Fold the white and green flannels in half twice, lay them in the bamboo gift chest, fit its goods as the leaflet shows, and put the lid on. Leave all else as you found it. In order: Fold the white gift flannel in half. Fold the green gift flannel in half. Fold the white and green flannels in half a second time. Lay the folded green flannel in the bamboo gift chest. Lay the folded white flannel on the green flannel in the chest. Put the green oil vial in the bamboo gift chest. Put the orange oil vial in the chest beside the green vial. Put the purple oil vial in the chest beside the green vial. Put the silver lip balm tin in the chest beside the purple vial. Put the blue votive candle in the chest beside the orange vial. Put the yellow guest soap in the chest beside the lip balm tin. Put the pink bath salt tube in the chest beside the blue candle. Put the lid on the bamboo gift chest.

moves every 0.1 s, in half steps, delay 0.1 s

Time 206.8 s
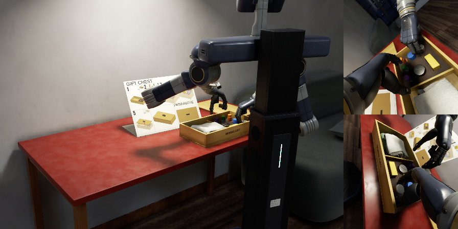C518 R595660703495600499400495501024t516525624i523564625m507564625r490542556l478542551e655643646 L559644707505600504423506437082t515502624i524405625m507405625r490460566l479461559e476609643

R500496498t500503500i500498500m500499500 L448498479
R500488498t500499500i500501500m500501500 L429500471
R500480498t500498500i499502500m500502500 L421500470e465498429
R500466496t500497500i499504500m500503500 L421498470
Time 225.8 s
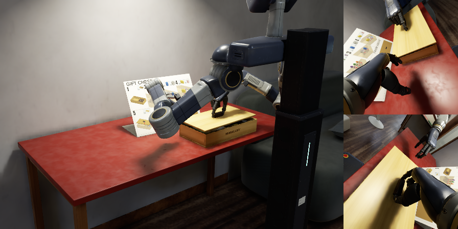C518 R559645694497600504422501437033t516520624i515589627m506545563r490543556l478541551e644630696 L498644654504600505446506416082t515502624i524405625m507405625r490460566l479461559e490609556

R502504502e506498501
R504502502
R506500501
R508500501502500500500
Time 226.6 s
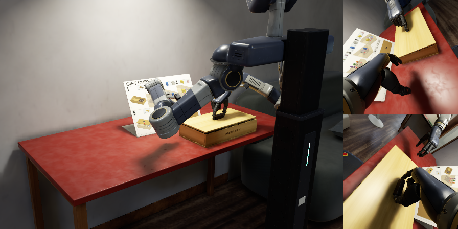C518 R560648694497600505422501437033t515520624i515589627m506545563r490543556l478541551e646631694 L498644654503600505446506416082t515502624i524405625m507405625r490460566l479461559e490609556

R505502491
hold
R502500496498500498500
R500502498496500496500
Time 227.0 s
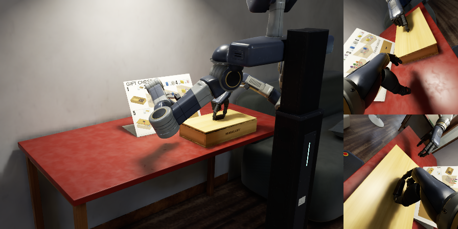C518 R560649693497600505422501437033t515519624i514589627m506545563r490543556l478541551e646632694 L498644654504600505446506416082t515502624i524405625m507405625r490460566l479461559e490609556

R500504498496498496500
R498506498498498496500
hold
R500506498500500498500
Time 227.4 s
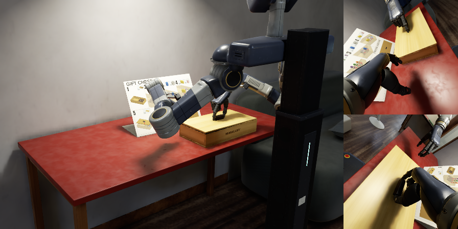C518 R560649693499600503422501437033t515519624i514588627m506545563r490543556l478541551e645631695 L499644654503600505446506416082t515502624i524405625m507405625r490460566l479461559e490609556

hold
hold
R505480512502500500500
R513458527504500502500
R531458545
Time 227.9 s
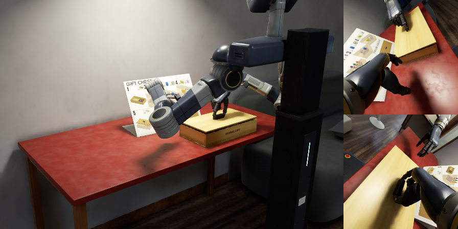C518 R561645696499600504422501437033t515519624i515589627m506545563r490543556l478541551e645629697 L498644654504600505446506416082t515502624i524405625m507405625r490460566l479461559e490609556

R546474556
R545486552
R536492541
R520494522
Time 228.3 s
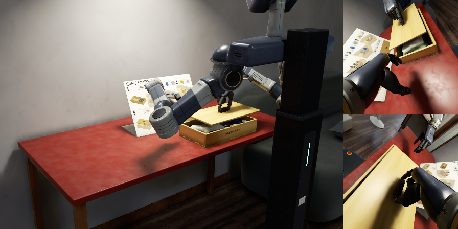C518 R570642707498600504422501437033t515519624i515589627m506545563r490543556l478541551e650627698 L499644654503600505446506416082t515502624i524405625m507405625r490460566l479461559e490609556

hold
hold
hold
hold
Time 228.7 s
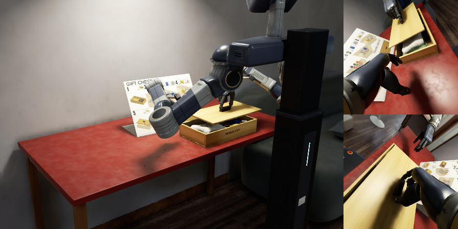C518 R570641708499600504422501437033t515519624i515589627m506545563r490543556l478541551e650626699 L498644654504600505446506416082t515502624i524405625m507405625r490460566l479461559e490609556

hold
R502498498
Re504496504
hold
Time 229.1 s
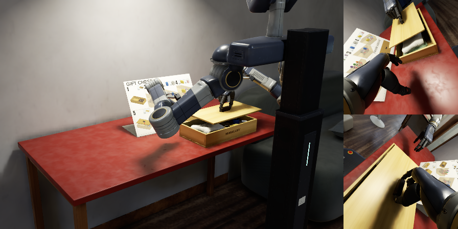C518 R570642708499600504422502437033t515519624i515589627m506545563r490543556l478541551e650626699 L498644654503600505446506416082t515502624i524405625m507405625r490460566l479461559e490609556

R502496500
hold
hold
R486500479
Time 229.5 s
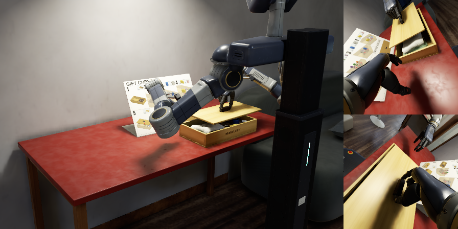C518 R570642708499600504422502437033t515519624i515589627m506545563r490543556l478541551e651626699 L498644654503600505446506416082t515502624i524405625m507405625r490460566l479461559e490609556

R472502459502500500500
R465502449
R463504449502502502500
R468502455502502502500
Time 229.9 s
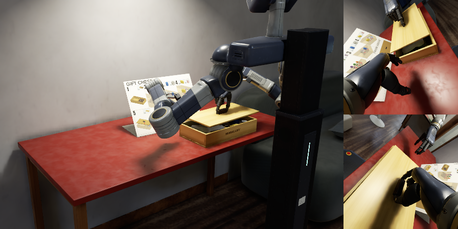C518 R563643699499600505422502438033t515519624i515589627m506545563r490543556l478541551e646628698 L498644654503600505446506416082t515502624i524405625m507405625r490460566l479461559e490609556

R479502466
R490508481502500502500
R499514492
R502512498
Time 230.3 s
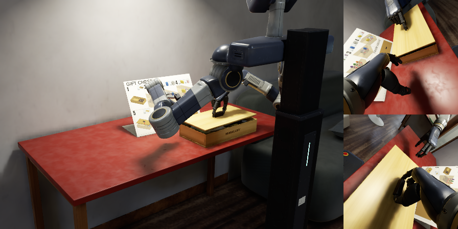C518 R559645694498600507422503438033t515519624i515589627m506545563r490543556l478541551e644629697 L498644654504600505446506416082t515502624i524405625m507405625r490460566l479461559e490609556

R502508500500500502500e506500497
R502504502
R504502502
R506500501
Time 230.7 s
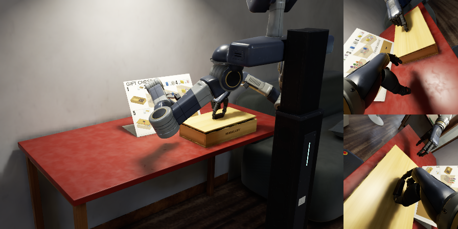C518 R560647694498600507422503438033t515519624i515589627m506545563r490543556l478541551e645630695 L498644654503600505446506416082t515502624i524405625m507405625r490460566l479461559e490609556

R508498501
R506500499502500500500
R504502496502500498500
R503500492
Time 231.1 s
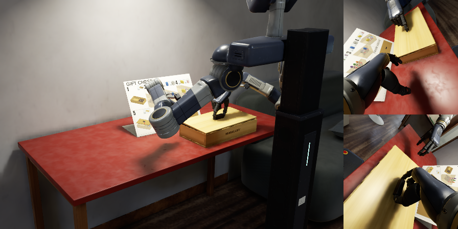C518 R560648695498600508422503438033t515519624i515589627m506545563r490543556l478541551e646631695 L498644654504600505446506416082t515502624i524405625m507405625r490460566l479461559e490609556

R503498492
R505498493
R505498493
R504500496498500498500
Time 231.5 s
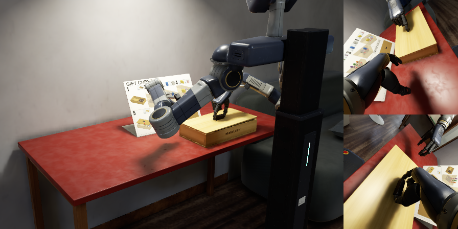C518 R561648694499600508421504438033t514519624i514589627m506545563r490543556l478541551e646631694 L498644654504600505446506416082t515502624i524405625m507405625r490460566l479461559e490609556

R500502498496500496500
R500504498496500496500
R498504498
R498502498498498498500
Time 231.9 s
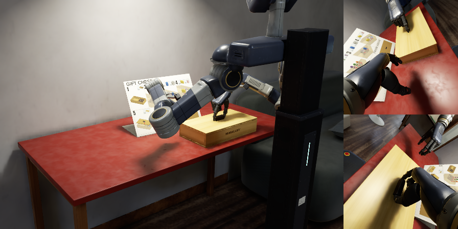C518 R561649694501600505421504438033t515519624i515589627m506545563r490543556l478541551e646631694 L499644654503600505446506416082t515502624i524405625m507405625r490460566l479461559e490609556

hold
hold
Rt500514497i501487500
R502498498t500505499i500496500
R502492498t500499500i500501500
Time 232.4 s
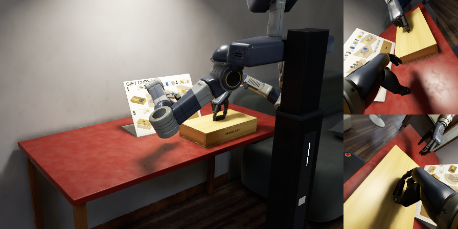C518 R561650694501600504422503438034t515518624i515589627m506545563r490543556l478541551e645631695 L499644654503600505446506416082t515502624i524405625m507405625r490460566l479461559e490609556

R502486498t500498500i500502500
R502474498t500497500i500503501
R502464498t500497500i500504500
R500456498t500483500i500510498m500499505r500498504l500500503
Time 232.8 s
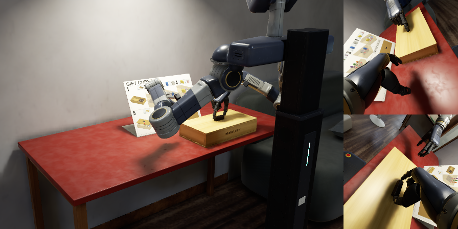C518 R561644693501600505422504438039t515515624i515593627m506545563r490543556l478541551e644629698 L498644654503600505446506416082t515502624i524405625m507405625r490460566l479461559e490609556

R502452500t500482500m500498507l500499503
R502448500t500486500i500507498m500498508r500498507l501498506
R502448500i500503499m500500506
R502454500i500500499m500501504r500500504l500500503
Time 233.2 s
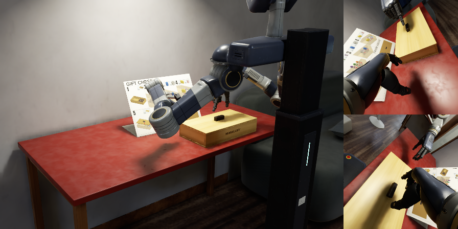C518 R560633694501600505422504438057t515498624i515596627m506543571r490541562l479539557e641624704 L498644654503600505446506416082t515502624i524405625m507405625r490460566l479461559e490609556

R502466498i500501499r500500502l500500502e494478523
R502480498i500502499r500500502l500500502
Ri500504498m500500501r500500502
Ri500504498
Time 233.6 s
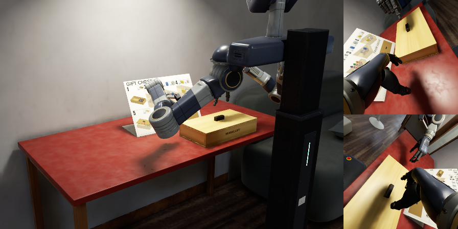C518 R561628694501600505422504438056t515497625i515592627m506544574r490541565l479539559e640620707 L498644654504600505446506416082t515502624i524405625m507405625r490460566l479461559e490609556

Ri500504498
Ri500504498
Ri500504498
Ri500504498
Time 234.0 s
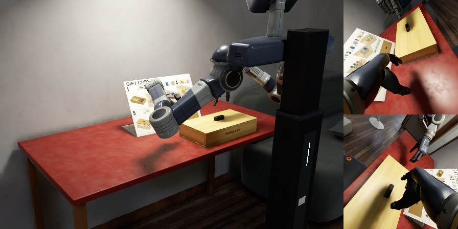C518 R561628694501600505422504438056t515497625i515592627m506543574r490541566l479539559e640621707 L498644654503600505446506416082t515502624i524405625m507405625r490460566l479461559e490609556

Ri500504498
Ri500504498
Ri500504498
